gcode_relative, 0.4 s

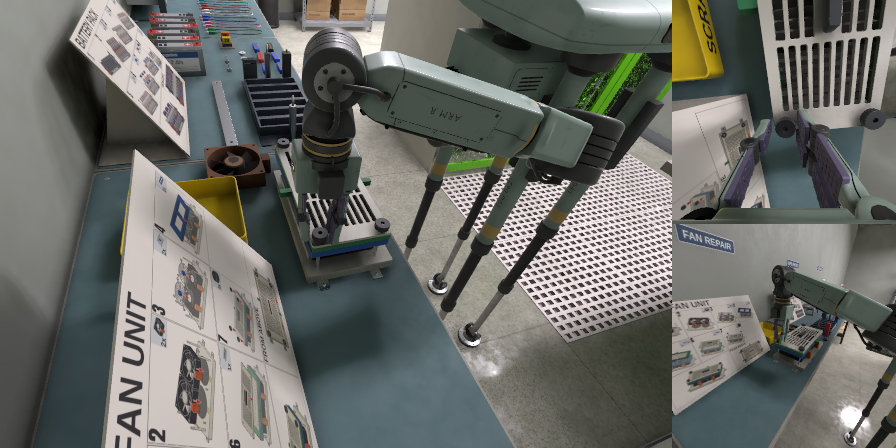R 634 255 116, 0 0 -100, -99 11 0, 32. Base. Camera 768 623 513, -29 -65 -70, -94 31 9

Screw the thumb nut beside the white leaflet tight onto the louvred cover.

G91 G1 X0.3 Y-0.1 Z-0.1 A0.0 B0.0 C51.1 S31.7
